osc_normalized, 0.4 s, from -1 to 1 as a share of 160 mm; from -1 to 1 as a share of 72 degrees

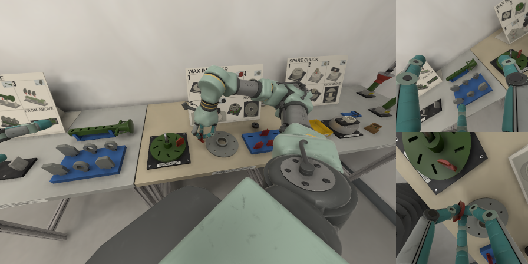R 374 -311 103, 10 9 -99, -7 -99 -10, 4, tips 0 -12 146, 7 5 145, -7 5 145. L 465 123 349, 73 -56 -40, -61 -79 0, 142, tips 0 82 147, 71 -41 147, -71 -41 147. Base. Head -40 46. Camera 87 -52 519, 54 -44 -72, -64 -77 0

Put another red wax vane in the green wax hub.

[0.186, 0.400, -0.006, 0.024, -0.152, 0.421, 1.00, 0.000, 0.000, 0.000, 0.006, -0.001, -0.002, -0.008, -0.007, 0.001, 0.000, 0.002, 0.000, 0.000, 0.000, 0.000, -1.00, 0.000, 0.000, 0.000, 0.000, 0.000, 0.000, 0.000, 0.000, 0.000, 0.000, 0.000, 0.000, 0.000, 0.000]
